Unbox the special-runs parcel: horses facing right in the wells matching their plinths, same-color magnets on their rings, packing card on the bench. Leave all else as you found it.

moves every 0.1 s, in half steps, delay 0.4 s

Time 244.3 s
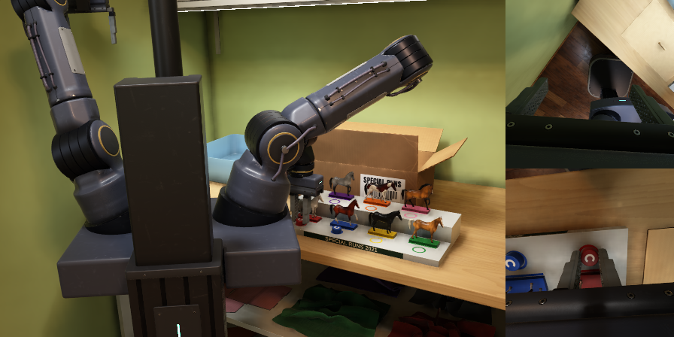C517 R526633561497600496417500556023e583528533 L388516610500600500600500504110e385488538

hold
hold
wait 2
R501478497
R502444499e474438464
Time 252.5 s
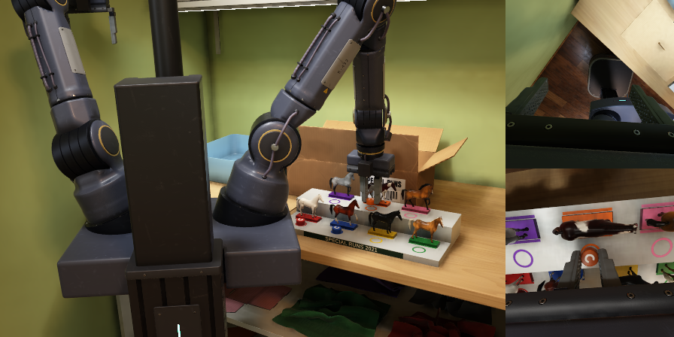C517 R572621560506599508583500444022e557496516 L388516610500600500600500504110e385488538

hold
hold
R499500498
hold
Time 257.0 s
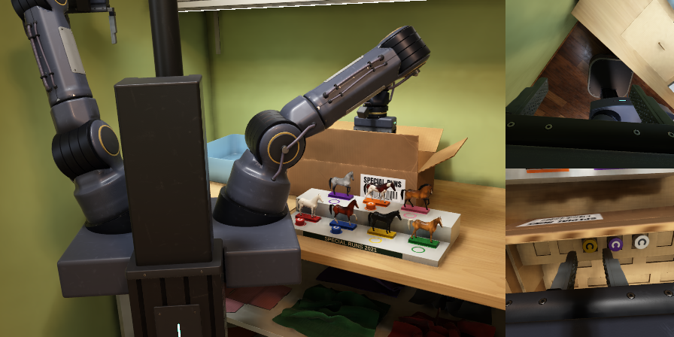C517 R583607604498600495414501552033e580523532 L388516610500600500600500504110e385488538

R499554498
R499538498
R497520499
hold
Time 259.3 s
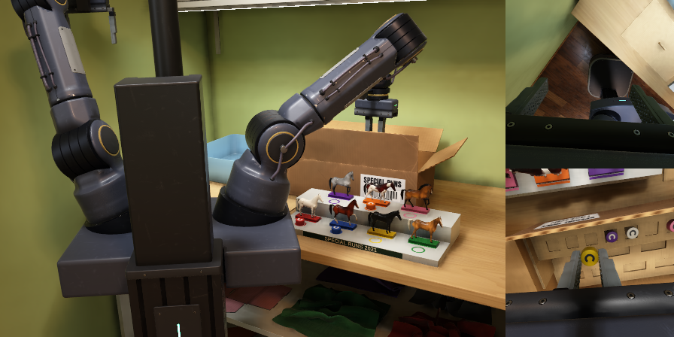C517 R583588601496600496423500564023e575513526 L388516610500600500600500504110e385488538

R485472438498578501500
R485492438500576500500
R485506438500576500500
R487516437498578501500
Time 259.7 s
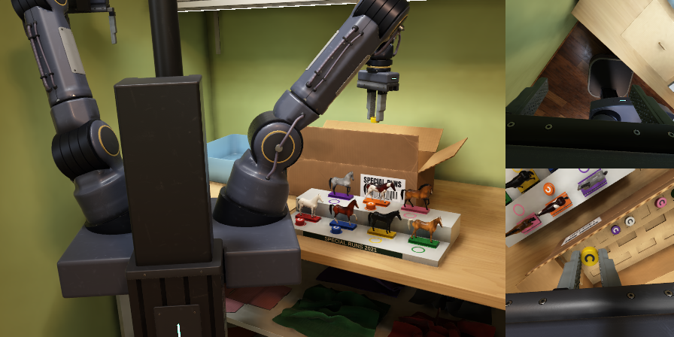C517 R580571590495600498461500592023e560498517 L388516610500600500600500504110e385488538

R487524437498578501500
R487530437500578500500
R487532437500576500500
R487536437500578500500e452490512
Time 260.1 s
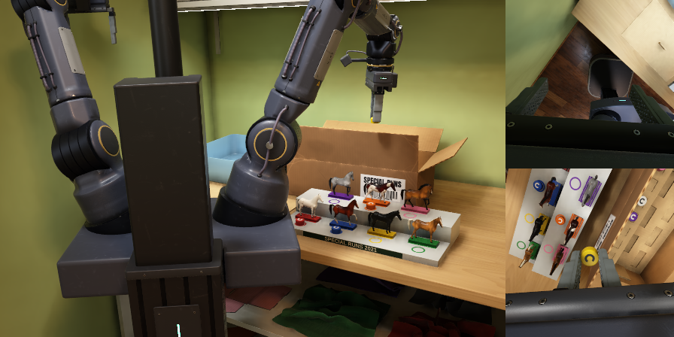C517 R578572578495600501510500599023e543488515 L388516610500600500600500504110e385488538

R487540437500578500500
R487544437500576500500
R489548436500576500500e482500505
R489552436500578500500e494500501
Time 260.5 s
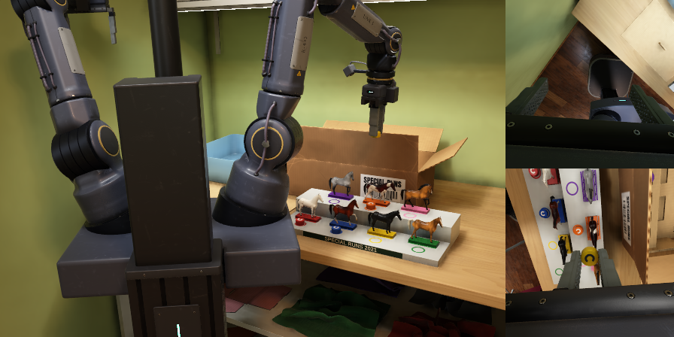C517 R575578565496600503564500577023e525482521 L388516610500600500600500504110e385488538

R487556437500578500500e509502495
R487564437498578501500
R488576439500576500500
R489586440500572500500
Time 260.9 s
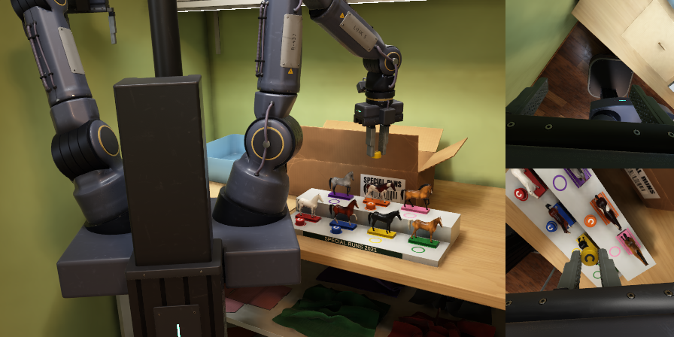C517 R573589552499600505596500530023e519481523 L388516610500600500600500504110e385488538

R492598446500562500500
R494600458500548500500
R495598473500532500500e623552463
R496584488500516500500
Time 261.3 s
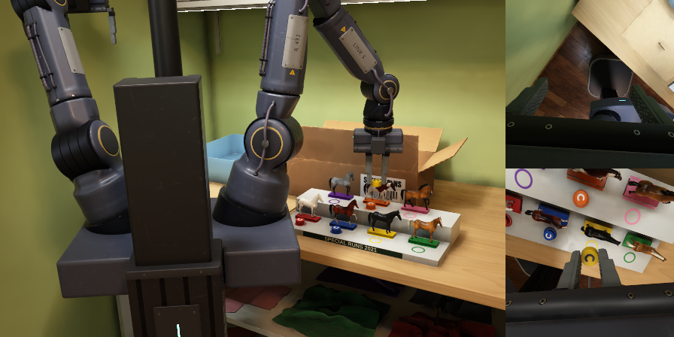C517 R570604539501600505596500473023e523482522 L388516610500600500600500504110e385488538

R499558498
R499534498
R499518498
R501510497
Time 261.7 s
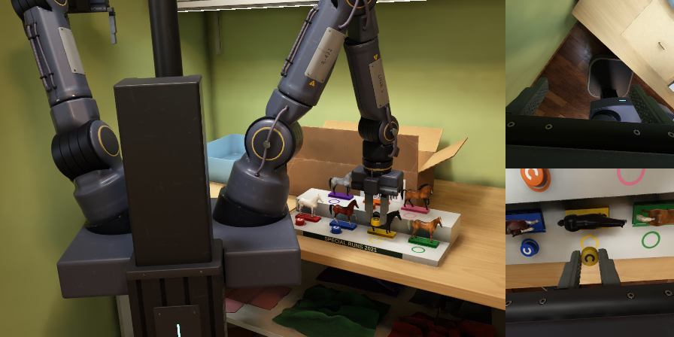C517 R569625532502600505584501445023e548490513 L388516610500600500600500504110e385488538

R501506497
R501504497
R499502498
hold
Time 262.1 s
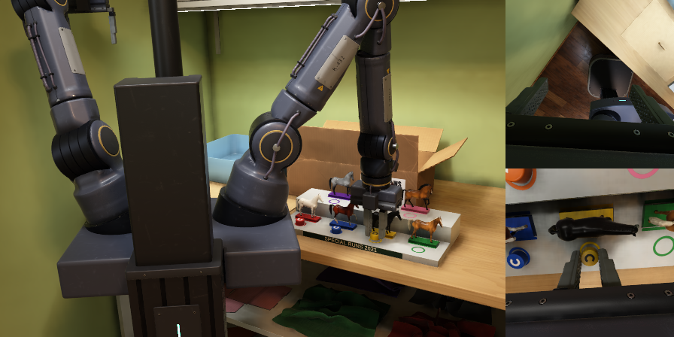C517 R569632532502600504583501444023e559497517 L388516610500600500600500504110e385488538

hold
hold
R499500498500500500510
hold
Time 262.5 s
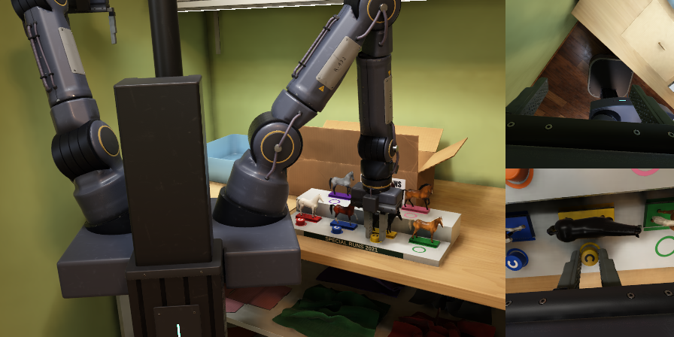C517 R569633532502600504583500444023e560498518 L388516610500600500600500504110e385488538

hold
hold
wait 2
R500478500
R501440502500496500500
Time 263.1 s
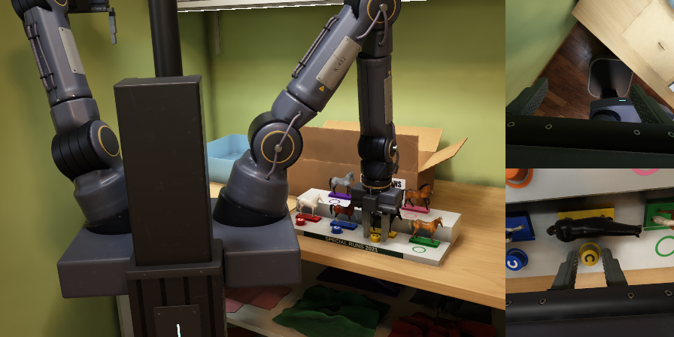C517 R569633532502600504583500444033e560498518 L388516610500600500600500504110e385488538

R502410508499486498500
R500398521500470500500
R499400541501450502500
R501404558503434501500e397466527
R503412566503424501500
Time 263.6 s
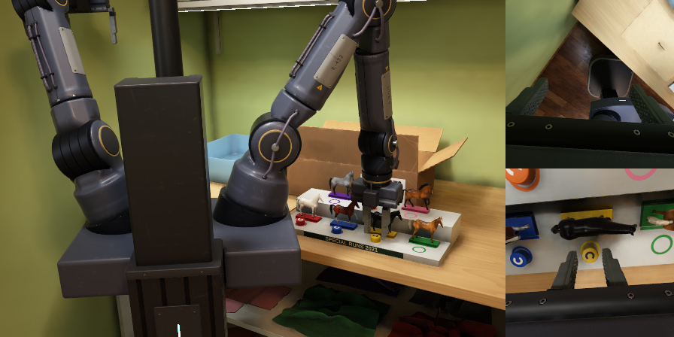C517 R569628532502600504583500445033e554494514 L389516610500600500600500504110e385488538

R503424566503422501500
R505436565500422500500
R505444565500422500500
R505450565500422500500
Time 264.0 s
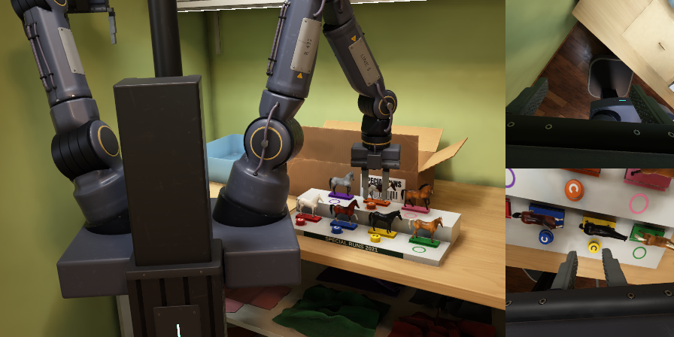C517 R569607540501600504597500475033e530483519 L388516610500600500600500504110e385488538

R505454565500420500500
R505458565500420500500
R504462563501424502500
R504462563503422501500
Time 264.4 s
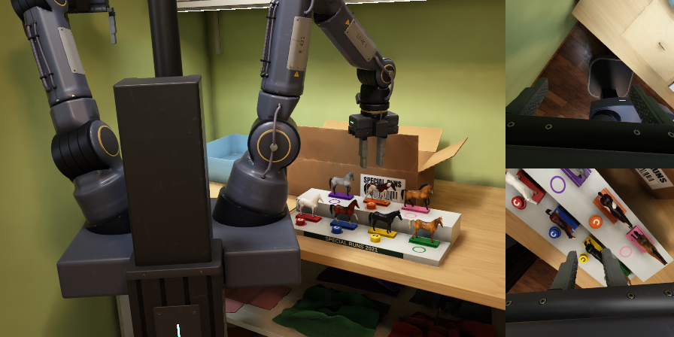C517 R570593554498600504595500532033e524482517 L388516610500600500600500504110e385488538

R506464563502424499500
R504466563500422500500
R504472563500424500500
R504476563502422499500e569532516
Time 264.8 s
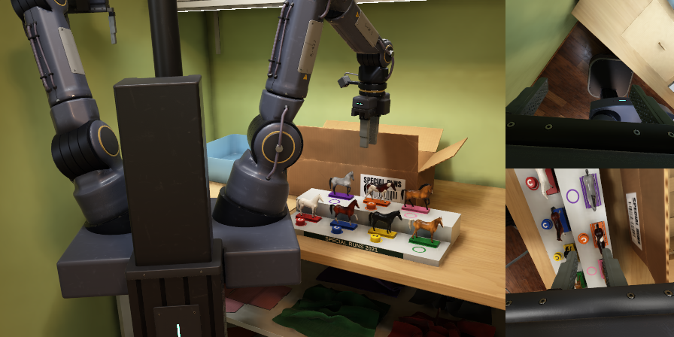C517 R571584569496600502561501580033e532484516 L388516610500600500600500504110e385488538

R504482563503422501500e574538520
R507494560501424502500
R504508563500422500500
R504530563500424500500e573562548
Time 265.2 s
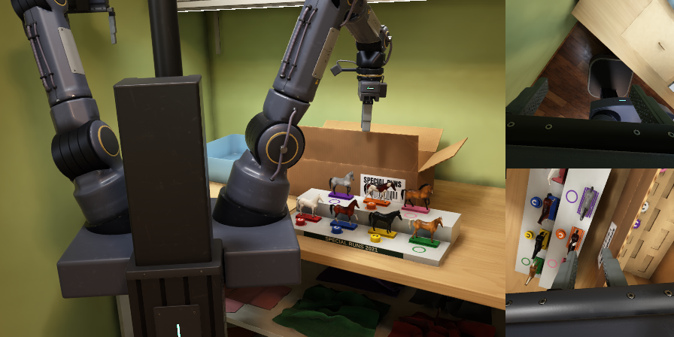C517 R572577583495600500507501600033e543488518 L388516610500600500600500504110e385488538

R504556559502428499500e568570552
R505582547502440499500
R503600535502456499500
R501600520500476500500
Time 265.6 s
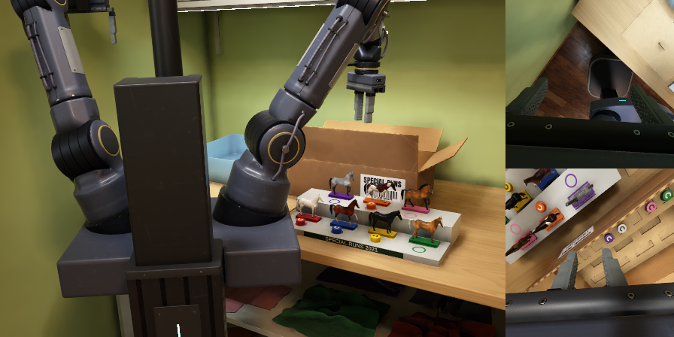C517 R573575597495600497451500587033e559497525 L388516610500600500600500504110e385488538

R499592507500488500500
R498570501502494499500
R499534498
hold
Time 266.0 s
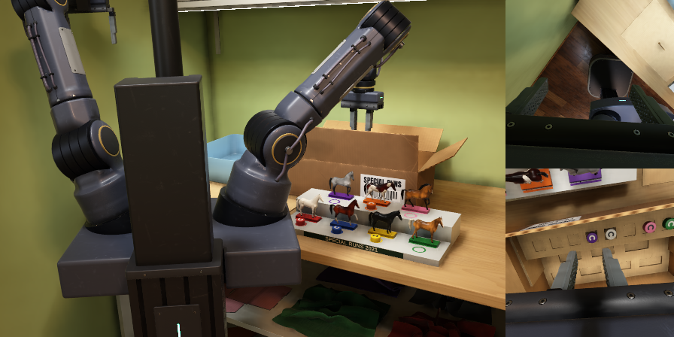C517 R574592608497600495418500557033e571512535 L388516610500600500600500504110e385488538

hold
hold
R498524496
R498550496e516530510
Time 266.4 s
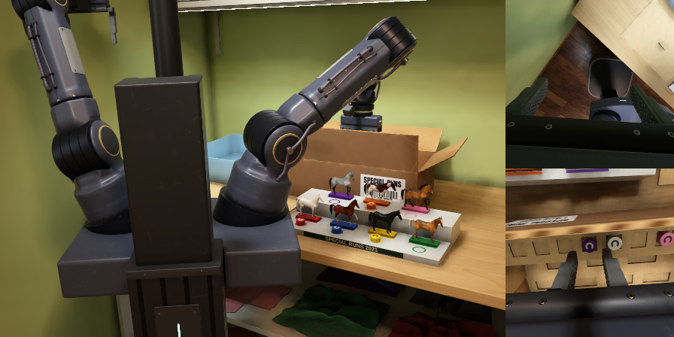C517 R574607609497600495414500552033e575518539 L389516610500600500600500504110e385488538

R498552496
R499540498
R499520498
hold
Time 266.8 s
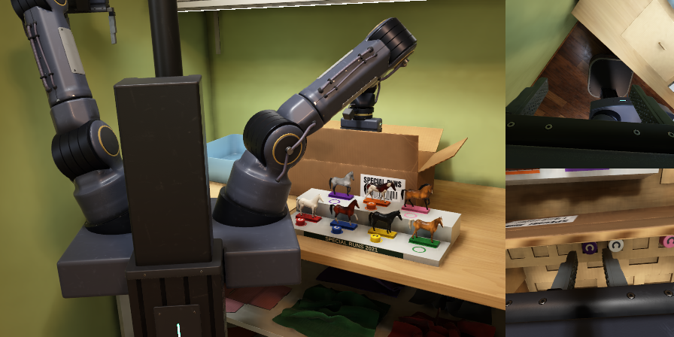C517 R574610609497600495415500552033e575519540 L388516610500600500600500504110e385488538

hold
hold
R499498498500500500488
hold
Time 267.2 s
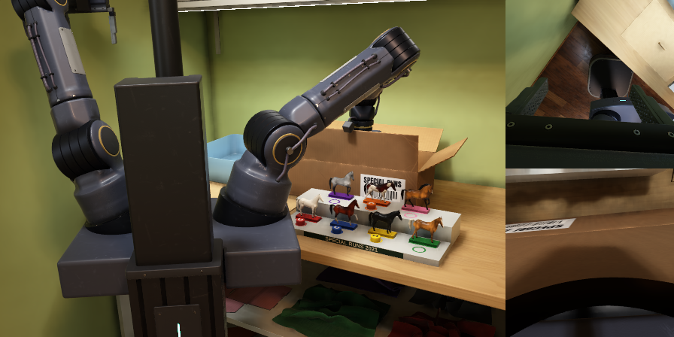C517 R574618609497600496415500552033e578524541 L388516610500600500600500504110e385488538

hold
hold
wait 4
R496482497500502500500
R496454497500502500497
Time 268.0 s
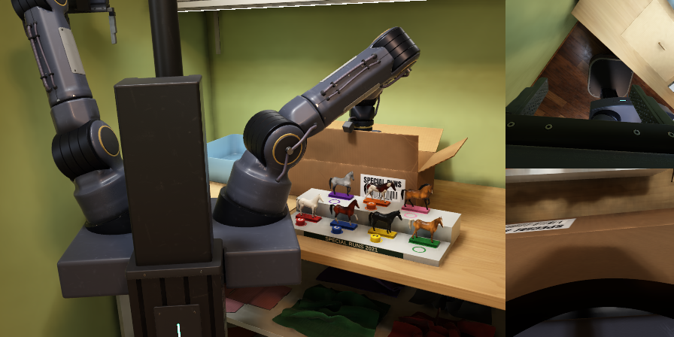C517 R574618609497600495415500552024e578524541 L388516610500600500600500504110e385488538

R498424496500504500500
R497402495500508500500
R495392491500516500500
R492390489500526500500
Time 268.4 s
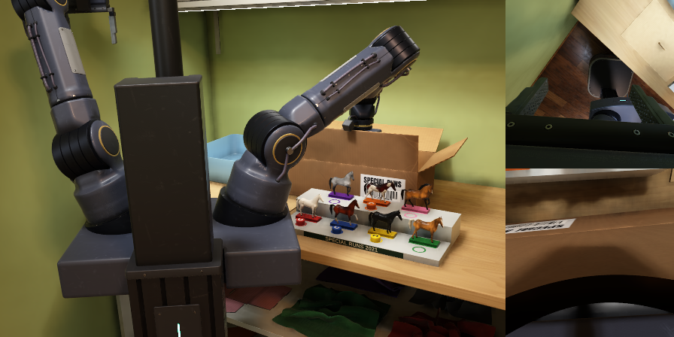C517 R574615609497600495415500553023e578523541 L389516610500600500600500504110e385488538

R487392484500540500500e465450471
R483400477500554500500
R481418472500566500500
R480440470500572500500
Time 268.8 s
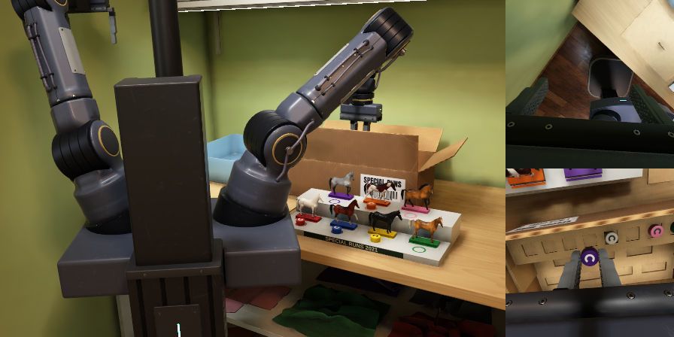C517 R574595608497600496420500560023e572513537 L388516610500600500600500504110e385488538

R478464471498574501500
R480480470498574501500
R480492470500574500500
R480500470500576500500
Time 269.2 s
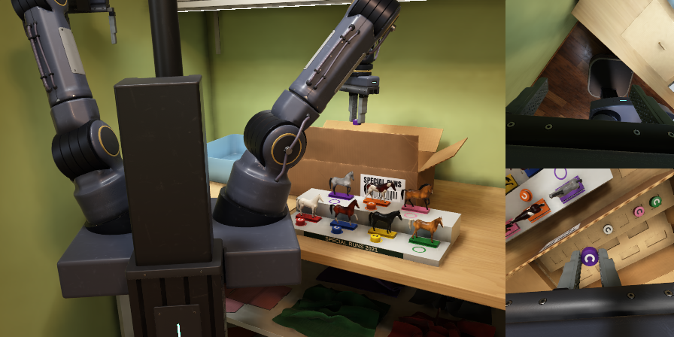C517 R570575603495600498458500591023e560499528 L388516610500600500600500504110e385488538

R480508470500574500500
R480514470500576500500
R481520469500576500500
R481522469500576500500
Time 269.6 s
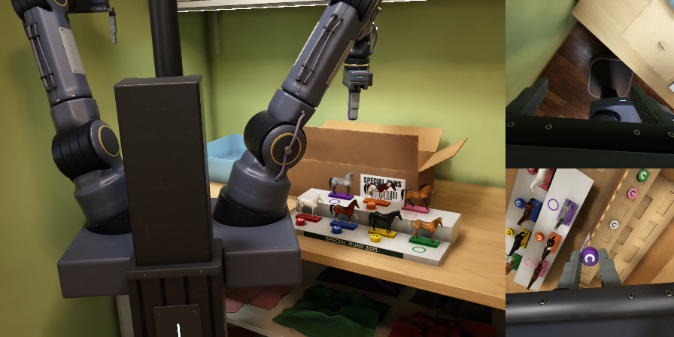C517 R566572598495600500505500600023e553494524 L388516610500600500600500504110e385488538

R480524470500576500500
R480526470500576500500
R481530467500576500500
R481534467500574500500
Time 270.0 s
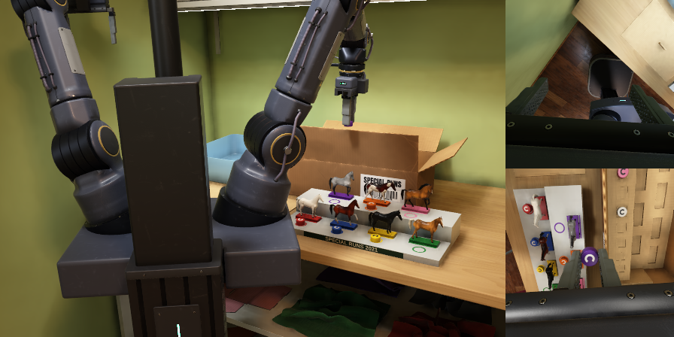C517 R562576591496600503557500582023e545489520 L388516610500600500600500504110e385488538

R479540468500576500500
R480544470500576500500
R481552469500576500500
R481564469501576502500
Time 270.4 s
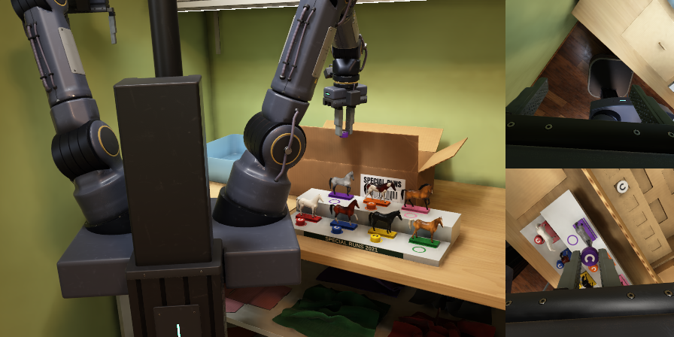C517 R557583584499600505595500532023e538486517 L388516610500600500600500504110e385488538

R484578470500570500500
R486592473500560500500e569530527
R488596481500546500500
R493588488500530500500
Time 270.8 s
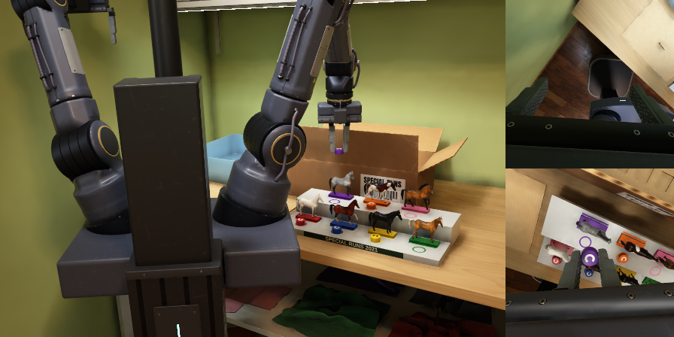C517 R553595578501600505597500477023e538486517 L388516610500600500600500504110e385488538

R495570494502514499500
R498546496
R499524498
R499514498500500500500
